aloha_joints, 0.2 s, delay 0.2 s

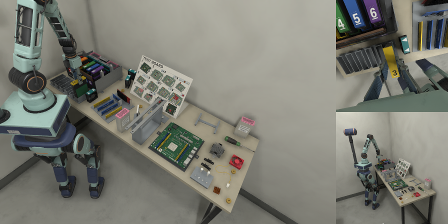R joints 32 23 25 134 -22 27 45, 364 -57 160, 0 0 -100, -57 -83 0, 26. Torso joints 405. Base. Camera -658 -559 1009, 68 -8 -73, -1 -99 11
[0.563, 0.402, 0.437, 2.340, -0.380, 0.467, 0.788, 0.18, 0.405, 0.000, 0.000, 0.000]

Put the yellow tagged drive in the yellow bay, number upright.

[0.691, 0.184, 0.566, 2.280, -0.155, 0.713, 0.584, 0.12, 0.405, 0.000, 0.000, 0.000]
